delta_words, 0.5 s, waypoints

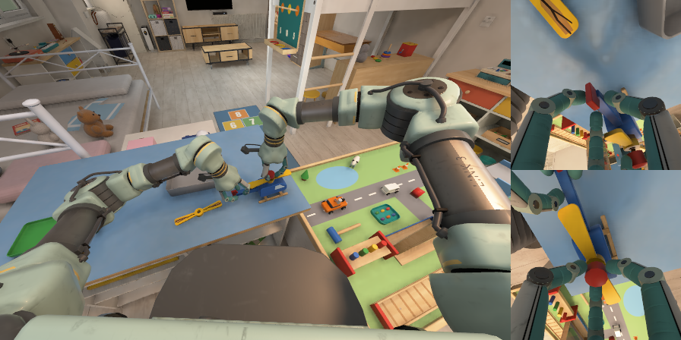R 56 477 415, 0 100 0, 50 0 87, 29, tips 0 -22 147, 20 12 146, -20 11 147. L -61 529 366, 32 94 12, -34 0 94, 26, tips 0 21 146, 18 -11 146, -19 -10 147. Base. Camera 597, 0 74 67, 100 0 0

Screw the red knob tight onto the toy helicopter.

R right 1 cw 2 close 21t500514495i486492494m517491493 L close 1i500500500m500500500 B500500500
